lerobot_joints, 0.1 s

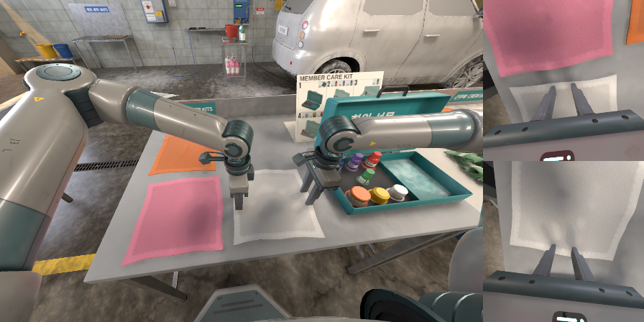R joints 99 60 -103 138 -91 83 -10, 419 -276 866, 0 0 -100, 100 -4 0, 40. L joints 101 10 -104 119 94 -75 15, 430 -36 866, 0 0 -100, 100 -4 0, 40. Torso joints 622. Base. Head -7 45. Camera 136 -12 1350, 70 -8 -71, -12 -99 0
{"right_j1.pos": 99.2, "right_j2.pos": 59.6, "right_j3.pos": -103.3, "right_j4.pos": 137.7, "right_j5.pos": -90.9, "right_j6.pos": 83.1, "right_j7.pos": -10.3, "right_grip.pos": 32, "left_j1.pos": 101.4, "left_j2.pos": 10.4, "left_j3.pos": -103.7, "left_j4.pos": 119.5, "left_j5.pos": 93.9, "left_j6.pos": -74.5, "left_j7.pos": 15.1, "left_grip.pos": 31, "t1.pos": 621.8, "forward.pos": 0.0, "left.pos": 0.0, "turn_left.pos": 0.0, "pan.pos": -6.9, "tilt.pos": 44.7}

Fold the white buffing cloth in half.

{"right_j1.pos": 98.7, "right_j2.pos": 59.6, "right_j3.pos": -103.5, "right_j4.pos": 137.6, "right_j5.pos": -91.6, "right_j6.pos": 82.8, "right_j7.pos": -10.3, "right_grip.pos": 32, "left_j1.pos": 100.9, "left_j2.pos": 10.4, "left_j3.pos": -104.0, "left_j4.pos": 119.6, "left_j5.pos": 93.3, "left_j6.pos": -74.3, "left_j7.pos": 15.3, "left_grip.pos": 31, "t1.pos": 621.8, "forward.pos": 0.0, "left.pos": 0.0, "turn_left.pos": 0.0, "pan.pos": -6.9, "tilt.pos": 44.7}
